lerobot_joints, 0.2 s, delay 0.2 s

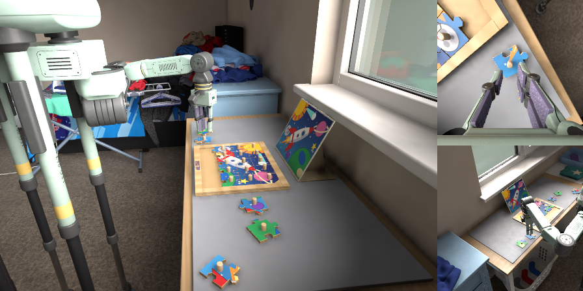R joints -102 94 78 128 79 97 100, 520 225 68, 0 0 -100, -80 60 0, 26. Torso joints 554. Base. Camera 472 -826 452, 9 91 -41, 99 -11 -3
{"j1.pos": -101.6, "j2.pos": 93.6, "j3.pos": 78.0, "j4.pos": 127.9, "j5.pos": 79.5, "j6.pos": 97.2, "j7.pos": 99.8, "grip.pos": 22, "t1.pos": 554.3, "forward.pos": 0.0, "left.pos": 0.0, "turn_left.pos": 0.0}

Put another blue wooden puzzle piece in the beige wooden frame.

{"j1.pos": -101.8, "j2.pos": 93.2, "j3.pos": 78.8, "j4.pos": 129.0, "j5.pos": 80.4, "j6.pos": 96.7, "j7.pos": 99.0, "grip.pos": 22, "t1.pos": 554.3, "forward.pos": 0.1, "left.pos": 0.2, "turn_left.pos": 0.0}
